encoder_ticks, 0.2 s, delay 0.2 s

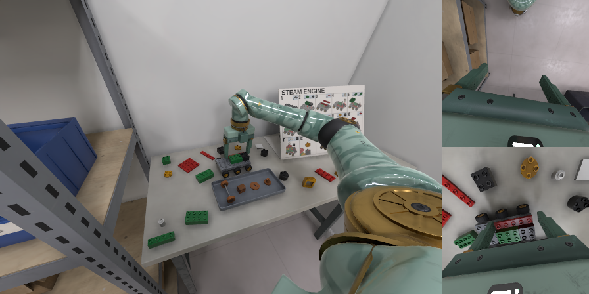R joints 83 70 -61 96 -138 121 4, 519 -434 48, 0 1 -100, -37 -93 -1, 89. L joints 75 140 -54 139 147 -99 94, 225 463 152, -1 -1 -100, -86 50 0, 110. Torso joints 181. Base. Head -42 36. Camera 205 -58 429, 60 -54 -59, -67 -74 0
2997,2841,1352,3142,477,3429,2095,89,2904,3638,1434,3626,3720,924,3123,110,181,0,0,2048,1570,2457

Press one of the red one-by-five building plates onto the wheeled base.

3022,2838,1340,3141,461,3459,2080,94,2905,3639,1434,3626,3720,923,3122,110,182,0,0,2048,1570,2456
